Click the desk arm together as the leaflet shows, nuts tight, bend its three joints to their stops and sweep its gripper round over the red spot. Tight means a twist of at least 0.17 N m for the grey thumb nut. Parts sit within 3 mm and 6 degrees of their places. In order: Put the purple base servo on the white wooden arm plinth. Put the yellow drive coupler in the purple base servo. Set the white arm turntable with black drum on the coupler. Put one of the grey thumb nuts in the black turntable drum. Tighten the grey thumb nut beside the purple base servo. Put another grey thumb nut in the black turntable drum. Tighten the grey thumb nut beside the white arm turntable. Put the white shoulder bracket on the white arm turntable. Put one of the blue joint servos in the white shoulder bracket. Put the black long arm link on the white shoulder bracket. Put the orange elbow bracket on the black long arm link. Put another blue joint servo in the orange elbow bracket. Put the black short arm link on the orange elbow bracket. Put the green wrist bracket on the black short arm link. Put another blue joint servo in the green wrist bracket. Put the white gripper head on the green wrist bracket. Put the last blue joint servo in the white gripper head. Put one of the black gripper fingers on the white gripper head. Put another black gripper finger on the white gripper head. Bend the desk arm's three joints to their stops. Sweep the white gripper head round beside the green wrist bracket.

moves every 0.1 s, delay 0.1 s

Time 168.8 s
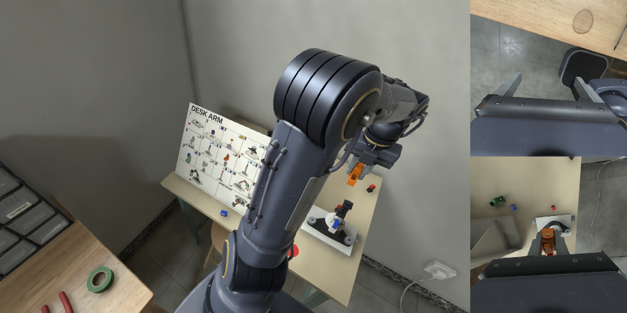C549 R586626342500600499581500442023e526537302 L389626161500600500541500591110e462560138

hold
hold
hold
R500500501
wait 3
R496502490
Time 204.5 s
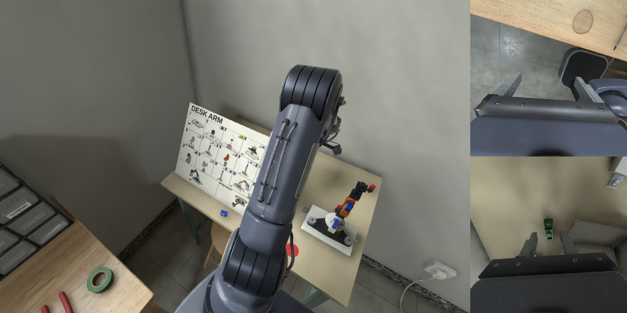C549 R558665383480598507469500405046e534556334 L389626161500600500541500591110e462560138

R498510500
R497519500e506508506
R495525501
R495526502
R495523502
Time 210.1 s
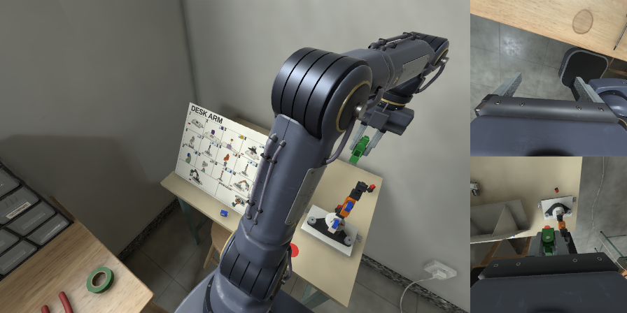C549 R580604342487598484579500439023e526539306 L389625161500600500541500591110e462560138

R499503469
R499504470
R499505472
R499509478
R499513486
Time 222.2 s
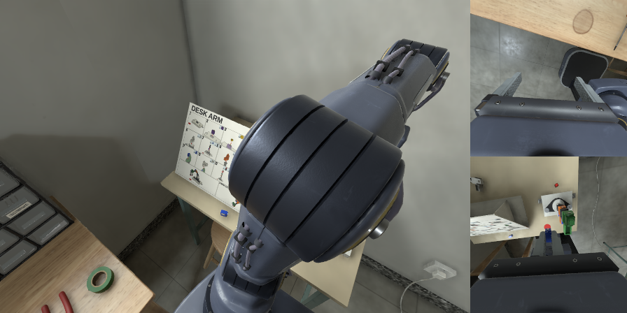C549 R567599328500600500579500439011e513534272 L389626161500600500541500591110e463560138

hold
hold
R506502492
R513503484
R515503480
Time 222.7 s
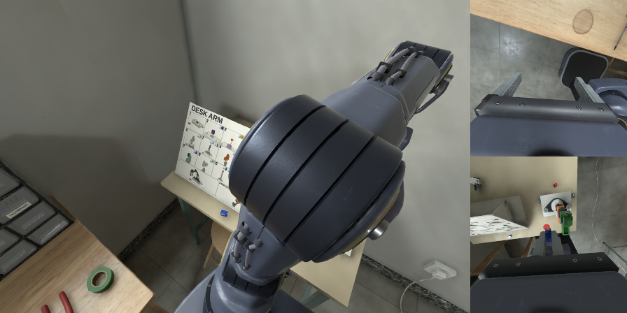C549 R569600326500600500579500439011e513534272 L389626161500600500541500591110e463560138

R514504481
R512508485
R508511491
R504511496
R501508499
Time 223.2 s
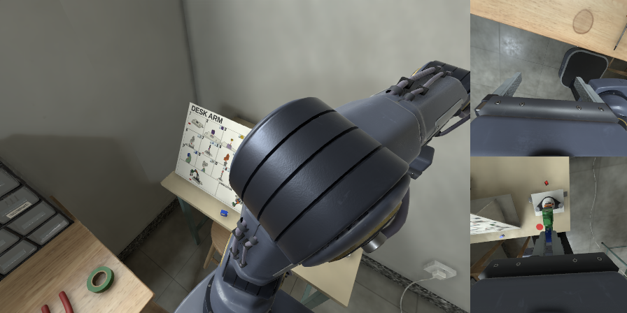C549 R575604318500600500579500439011e514534271 L389626161500600500541500591110e462560138

R501505501
R501502502
R500502502
R500502501
R500502500
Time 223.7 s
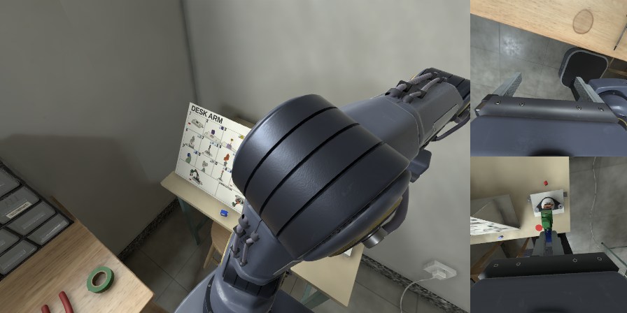C549 R575606318500600500579500439011e514534272 L389626161500600500541500591110e463560138

R500502500
hold
hold
hold
R500502501
R500504501
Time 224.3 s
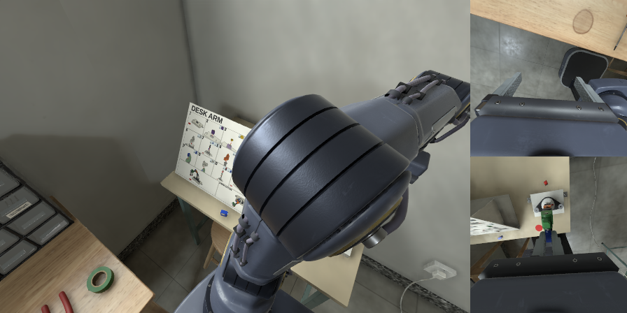C549 R575607318500600500579500439011e514534272 L389626161500600500541500591110e463560138

R500506500
R500506500
R500507500500500499500
R500508501
R500508501
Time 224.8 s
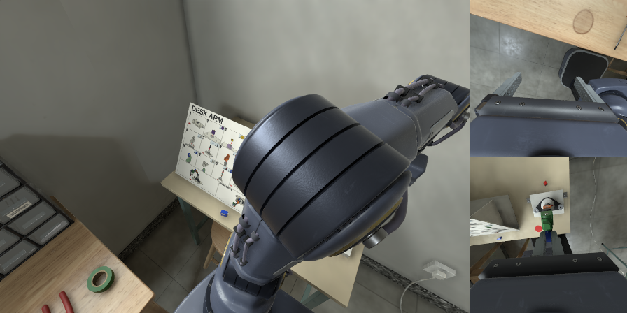C549 R576609318501600501579500439011e514534272 L389626162500600500541500591110e463560138

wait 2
R500505501
R500503501
R500500501
R500498501
hold
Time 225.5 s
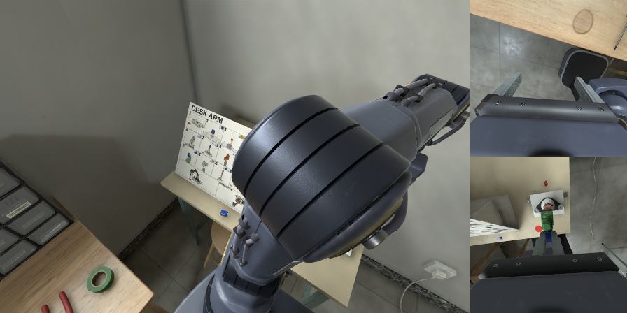C549 R575608318501600500579500439011e514534272 L389625161500600500541500591110e462560138

hold
hold
R500498500500500500510
R500498500500500500508
hold
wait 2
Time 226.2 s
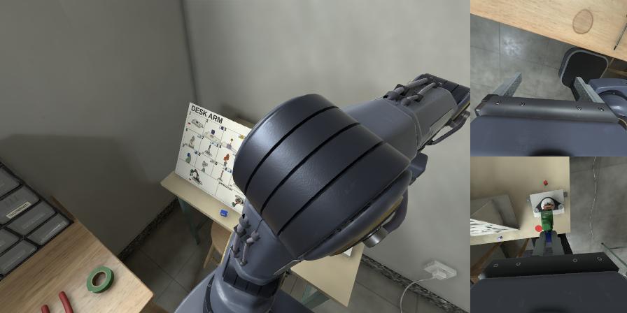C549 R575608318500600500579500439011e514534272 L389625161500600500541500591110e462560138

hold
hold
hold
hold
hold
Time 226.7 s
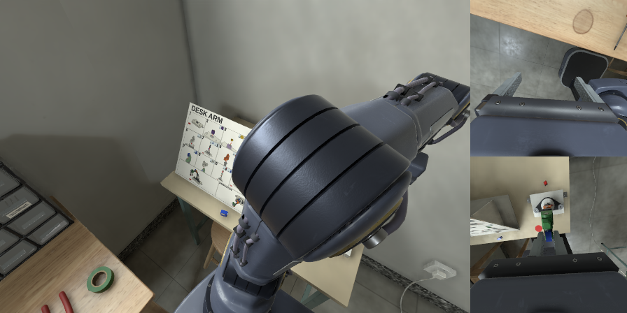C549 R575608318501600500579500439019e514534272 L389626161500600500541500591110e463560138

hold
R501483507
R500468517500500500540e501499508
R492474533500500500540e504498516
R482492546499501501540
R473505551498502502540
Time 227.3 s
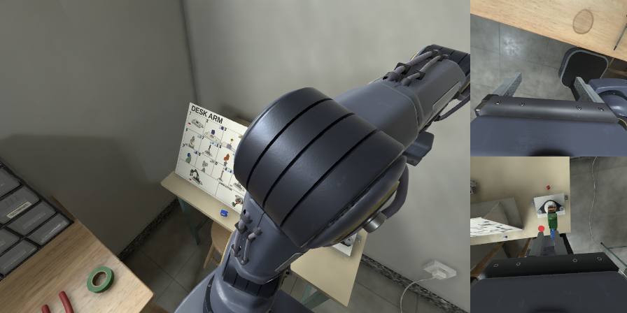C549 R574599325501600500579500438019e515534275 L389626162500600500541500591110e463560138

R467511549498503502540
R465513546498504502540
R464513545498504502530
R464516545498504503500
R466519544498505503500
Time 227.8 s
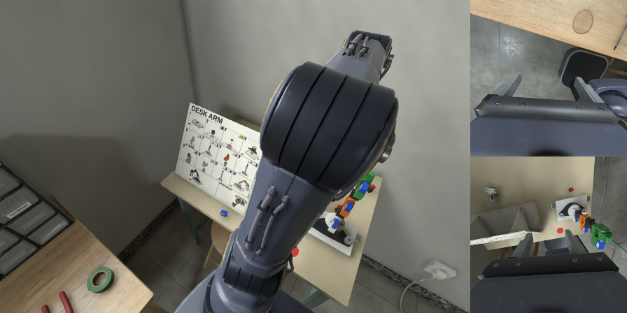C549 R557604351498600496575499434073e520534287 L389626161500600500541500591110e463560138

R470525544498505503500
R474530542498505503500
R479535540498505503500
R483539539499504503500
R486542538499504503500
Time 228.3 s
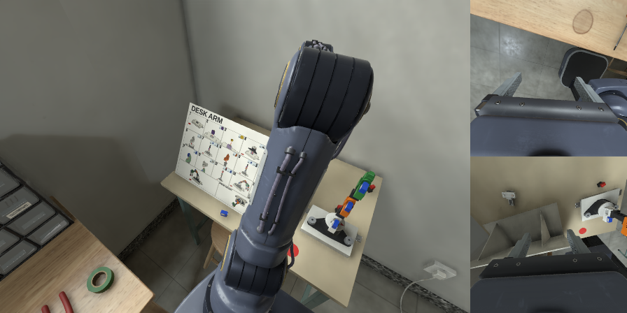C549 R542618374492599491569499427074e526539307 L389626161500600500541500591110e463560138

R487543537498505503500
R487544538498505503500
R487543537499504502500
R487543537499503502500
R488543536500503502500e504536539
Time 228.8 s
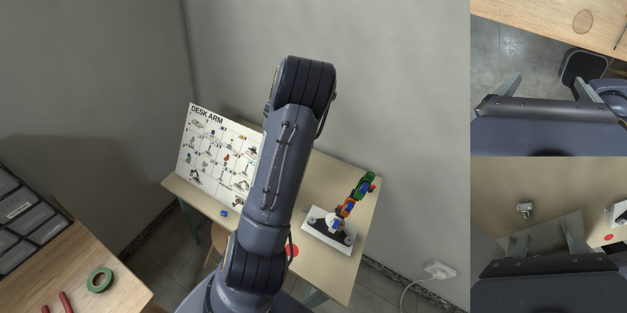C549 R534642395486598488562500422074e528552332 L389626161500600500541500591110e463560138

R489543535500503502500
R490542531500502501500
R491537520
R494530509
R497518503
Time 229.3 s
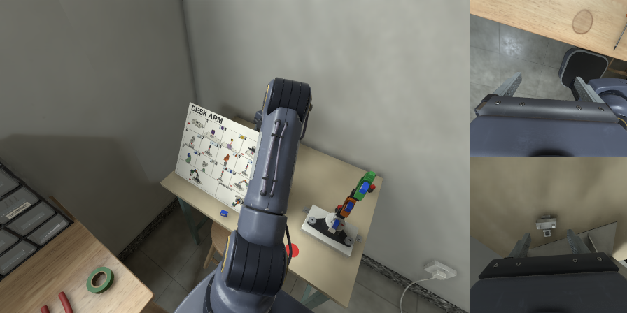C549 R528664411483598487559500419074e528571349 L389625161500600500541500591110e463560137

hold
hold
hold
hold
hold
R501499498
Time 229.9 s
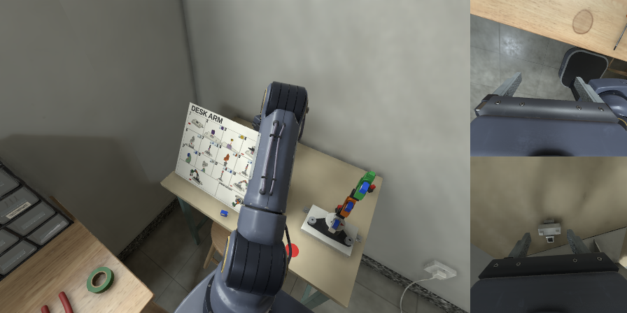C549 R527669412483598488559500420074e528573351 L389625161500600500541500591110e463560138

hold
hold
R500499499
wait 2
R498509498
R497518497500501500500
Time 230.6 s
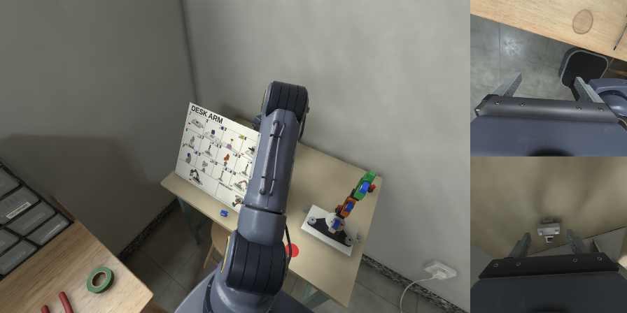C549 R527669412483598488559500420074e528573351 L389625161500600500541500591110e463560138

R496520497
R497516498
R498509498
R500502499
hold
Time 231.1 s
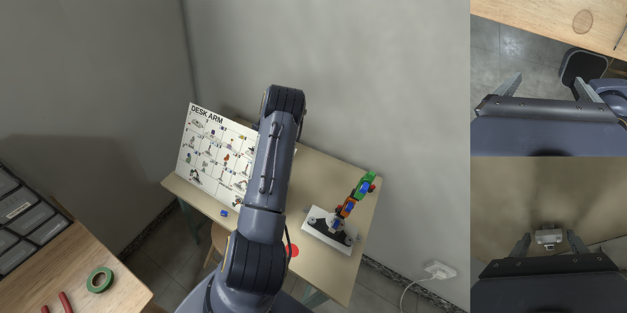C549 R526677411483598488559500419074e528576353 L389625161500600500541500591110e463560137

R500499499500500500460
R500499499500500500460
R500499499500500500460
R500499500500500500460
R500500500500500500460
R500500499500500500490
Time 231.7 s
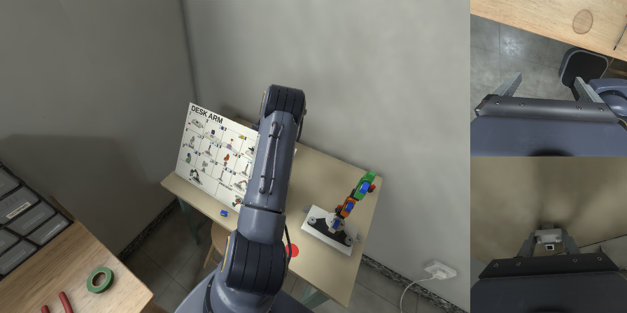C549 R526677411483598488559500419051e528576353 L389625161500600500541500591110e463560138

R500500499500500500490
R500500499500500500490
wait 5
R505482499
R511465497500499500500
R524458494500498500500
R536461489500498500500
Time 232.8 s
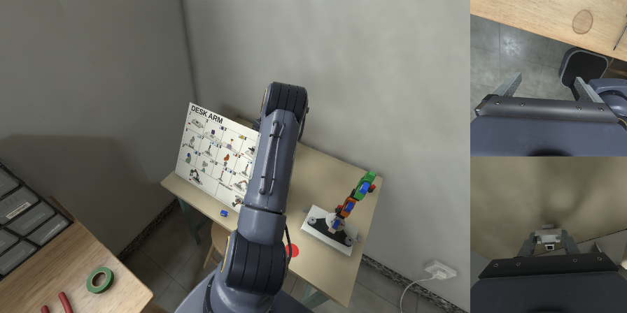C549 R528670410483598488559500419051e528572351 L389625161500600500541500591110e463560137

R540462484500497500500
R537462478500497500500
R532461472500497500500
R527460468500496500500
R521461465499495500500
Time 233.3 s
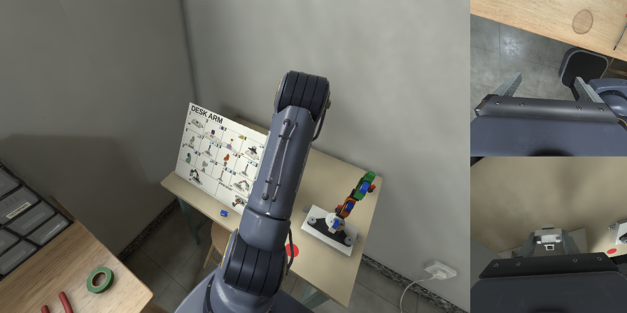C549 R547649400484598488563501422051e533561340 L389625161500600500541500591110e462560137

R519460463499495500500
R517461462499496500500
R516461461500496500500
R515461461500496500500
R515460461499495500500
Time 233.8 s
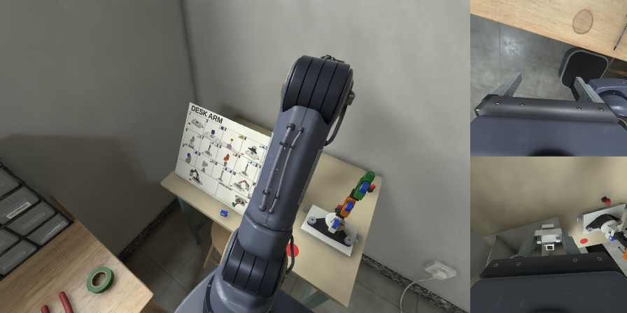C549 R557628381485598486569501428051e532547323 L389625161500600500541500591110e462560138

R515460461499495500500
R515461460499496500500
R515461460500496500500
R515461461500496500500
R515461462499497500500
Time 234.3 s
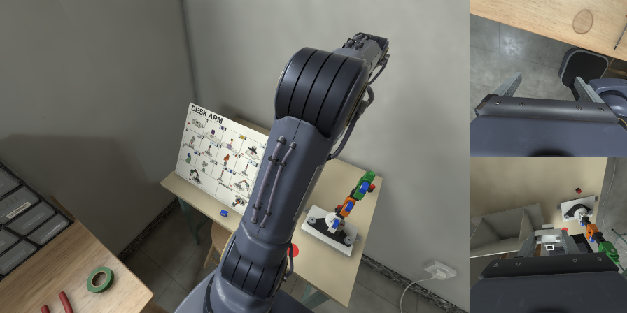C549 R565607360486598485575501434051e526539307 L389625161500600500541500591110e463560138

R515462462499497500500
R514466464499497500500
R512472468499498500500
R509488477500499500500
R506502486500499500500
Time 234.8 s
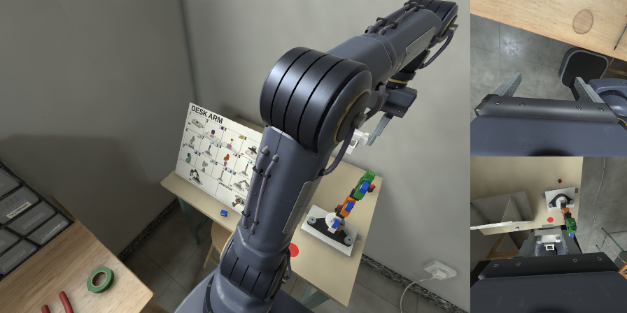C549 R572588340486598484578501438051e521536299 L389626161500600500541500591110e462560138

R502506494
hold
hold
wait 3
R500500501
hold
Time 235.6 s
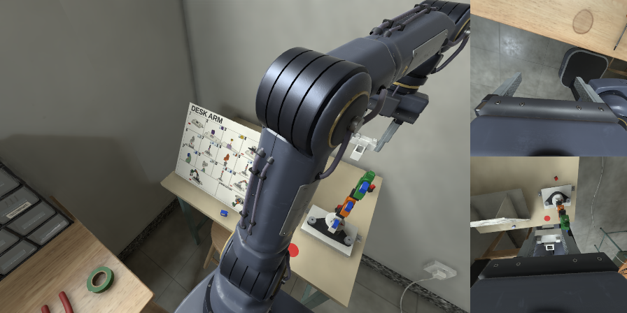C549 R574589336487598484579501439051e520535297 L389625161500600500541500591110e463560138

R499500501
hold
R500500500
R501500498
R505502490
R510504480
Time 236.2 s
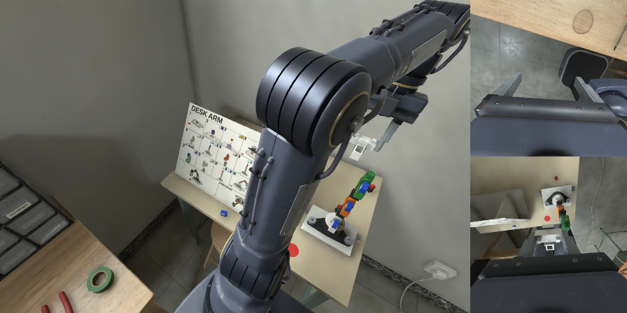C549 R574590336487598484579501439051e520535297 L389625161500600500541500591110e462560138

R512505475e494499500
R512506476
R509511482499500499500
R505515489
R502512495
